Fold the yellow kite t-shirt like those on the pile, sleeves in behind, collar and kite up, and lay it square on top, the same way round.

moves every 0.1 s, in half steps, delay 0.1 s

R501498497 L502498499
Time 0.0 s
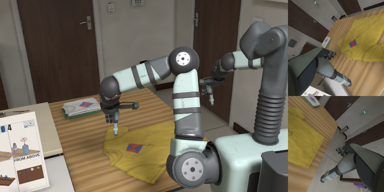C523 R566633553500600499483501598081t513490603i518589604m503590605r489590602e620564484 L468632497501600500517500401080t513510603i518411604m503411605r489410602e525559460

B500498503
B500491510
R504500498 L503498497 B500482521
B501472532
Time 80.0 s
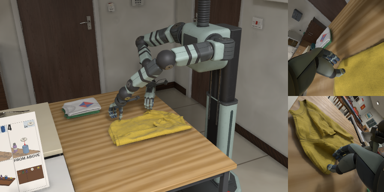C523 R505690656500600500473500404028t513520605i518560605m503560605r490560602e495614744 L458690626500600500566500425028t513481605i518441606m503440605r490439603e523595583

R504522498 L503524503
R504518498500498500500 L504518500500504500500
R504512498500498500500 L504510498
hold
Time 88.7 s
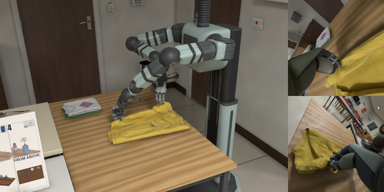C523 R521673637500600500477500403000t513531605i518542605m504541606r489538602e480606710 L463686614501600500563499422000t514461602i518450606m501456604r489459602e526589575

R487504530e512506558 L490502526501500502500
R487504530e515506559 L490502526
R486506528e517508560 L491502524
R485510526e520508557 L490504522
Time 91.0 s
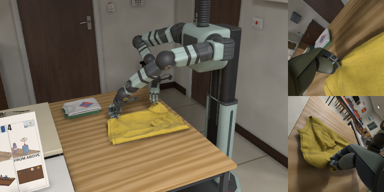C523 R512680651500600500477500403000t513531605i518542605m504541606r489538602e490611738 L457690626500600500562500422000t514461602i518450606m501455604r489458602e522596585

Lt498521503i499490500m502486501
Lt499519503i500489501m501489501r500492499
Lt500508501i500495500r500495500
Lt500502500m500499500
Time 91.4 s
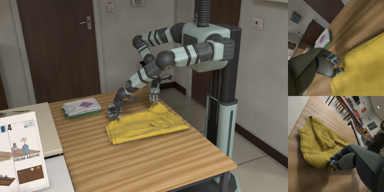C523 R512680651500600500477500403000t513531605i518542605m504541606r489538602e490611738 L457690626500600500562500422025t513479604i517442606m503442605r489443602e522596585

hold
hold
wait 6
L504494498
L504490498498500501500
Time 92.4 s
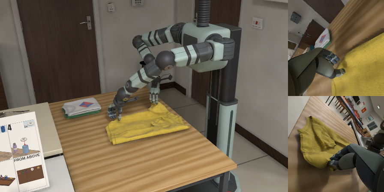C523 R512680651500600500477500403000t513531605i518542605m504541606r489538602e490611738 L457690626500600500562500422028t513481604i517440605m503440605r489440602e522596585

L502486499
L503484501
L503480501
L504478498
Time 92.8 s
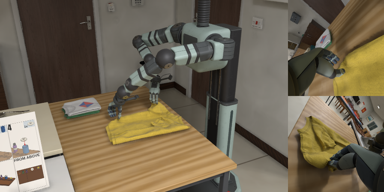C523 R512680651500600500477500403000t513531605i518542605m504541606r489538602e490611738 L457687626500600499562500422028t513481604i517440605m503440605r489440602e522594584

L504480498
L502486499
L502494499
hold
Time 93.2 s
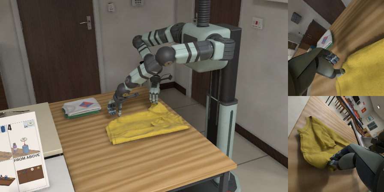C523 R512680651500600500477500403000t513531605i518542605m504541606r489538602e490611738 L457684626500600499563499422028t513481604i517440605m503440605r489440602e522590584

hold
L511498504
L519498509502502499500
L530500513502506499500
L534502518500508500500
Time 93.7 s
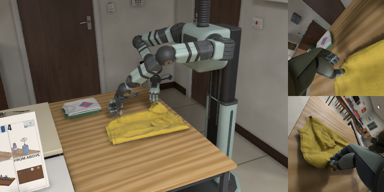C523 R512680651500600500477500403000t513531605i518542605m504541606r489538602e490611738 L459684627500600500562500422028t513481604i517440605m503440605r489440602e522590583

L540504522500508500500
L540506522500508500500
L537512519500508500500
L532518519500506500500e500516496
